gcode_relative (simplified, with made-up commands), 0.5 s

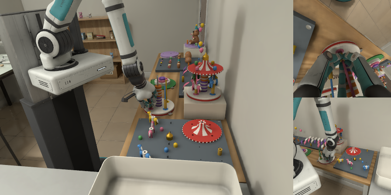R 352 244 37, -7 46 -88, -12 88 47, 12, tips 0 -12 146, 12 -3 147, 9 11 147, -9 12 147, -12 -4 146. Base. Camera 908 -453 533, -56 69 -46, 79 61 -7

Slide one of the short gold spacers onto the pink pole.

G91 G1 X-0.3 Y0.1 Z-6.0 A0.0 B0.0 C0.0 S18.6
M100 (thumb) 0.0 -7.0 1.2
M100 (index) 6.0 -2.3 1.2
M100 (middle) 3.5 6.1 0.9
M100 (ring) -4.4 6.7 1.2
M100 (little) -6.3 -2.6 1.2
